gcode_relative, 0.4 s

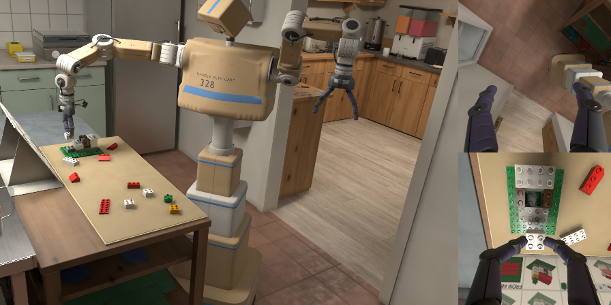R 344 -606 108, 0 0 -100, 63 78 0, 24, tips 0 -20 145, 0 22 146. L 301 501 382, 0 0 -100, 0 -100 0, 126, tips 0 75 146, 0 -74 147. Base. Camera 1895 515 831, -90 -22 -38, -28 96 9

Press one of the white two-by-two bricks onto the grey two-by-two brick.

T1 G91 G1 X-4.1 Y-2.1 Z-18.4 A0.0 B0.0 C0.0 S9.5
T2 G91 G1 X-0.4 Y-0.4 Z0.3
